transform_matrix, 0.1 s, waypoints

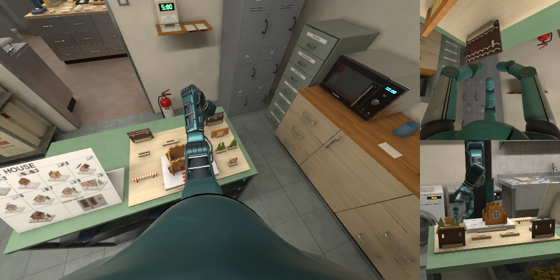R 724 -9 161, 65 -14 -75, 60 71 38, 30, tips 0 -24 152, 20 12 152, -20 12 152. Base. Camera 103 -1 730, 59 -1 -81, -2 -100 0
matrix: -0.474 0.595 0.649 0.724 0.695 0.705 -0.140 -0.009 -0.541 0.385 -0.748 0.161; gripper: 0.030; thumb: 0.000 -0.024 0.152; index: 0.020 0.012 0.152; middle: -0.020 0.012 0.152
base: 0.000 0.000 0.000

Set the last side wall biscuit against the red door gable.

matrix: -0.919 0.333 0.212 0.668 0.316 0.942 -0.111 -0.055 -0.237 -0.035 -0.971 0.125; middle: -0.020 0.011 0.153
base: 0.000 0.000 0.001
